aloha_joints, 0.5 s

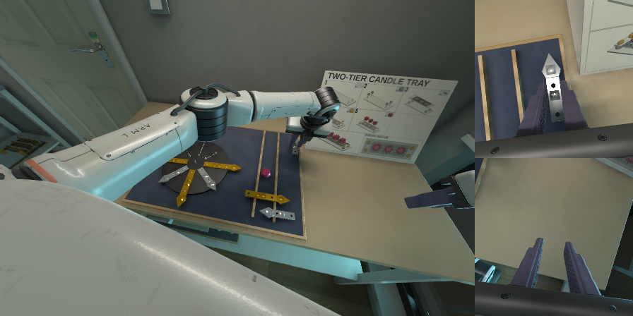R joints 87 68 -75 126 -101 93 34, 437 -291 177, 32 -4 -95, 36 -92 16, 35. L joints 82 -6 -93 44 -114 73 66, 654 -10 48, 37 7 -93, 19 -98 0, 21. Torso joints 303. Base. Head 23 50. Camera 140 30 507, 58 25 -77, 39 -92 0
[1.439, -0.105, -1.631, 0.770, -1.987, 1.271, 1.145, 0.17, 1.513, 1.185, -1.305, 2.199, -1.757, 1.616, 0.589, 0.27, 0.303, 0.000, 0.000, 0.000, 0.404, 0.881]

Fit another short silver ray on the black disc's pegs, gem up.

[1.493, 0.402, -1.620, 1.464, -1.971, 1.289, 1.083, 0.07, 1.513, 1.186, -1.304, 2.199, -1.757, 1.616, 0.589, 0.27, 0.303, 0.000, 0.000, 0.000, 0.404, 0.881]
